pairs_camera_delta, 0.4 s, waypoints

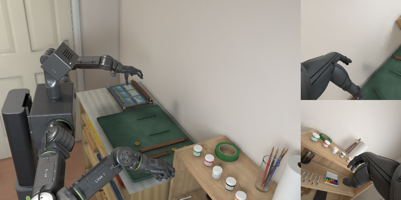R 55 290 1146, 36 77 52, 93 -36 -11, 29, tips 13 19 105, 20 60 105, 5 60 105, -8 34 55, -18 32 50. L -93 -116 1797, 35 73 58, -90 44 -2, 81, tips 12 9 104, 20 -84 106, 5 -86 105, -8 -34 56, -18 -33 50. Base. Camera 2000, 6 -85 -52

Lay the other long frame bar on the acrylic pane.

R: position x=+0 y=+0 z=+0 grip=+1 thumb thumb_x=+0 thumb_y=+0 thumb_z=+0 index index_x=+0 index_y=+0 index_z=+0 middle middle_x=+0 middle_y=+0 middle_z=+0 ring ring_x=+0 ring_y=+1 ring_z=-1 little little_x=+0 little_y=+0 little_z=-1 | L: position x=+31 y=+54 z=-12 rotation rx=-1.6 ry=+10.1 rz=+11.4 grip=-34 thumb thumb_x=+0 thumb_y=-19 thumb_z=+1 index index_x=+0 index_y=+16 index_z=+0 middle middle_x=+0 middle_y=+20 middle_z=+0 ring ring_x=+0 ring_y=+0 ring_z=-1 little little_x=+0 little_y=+0 little_z=+0
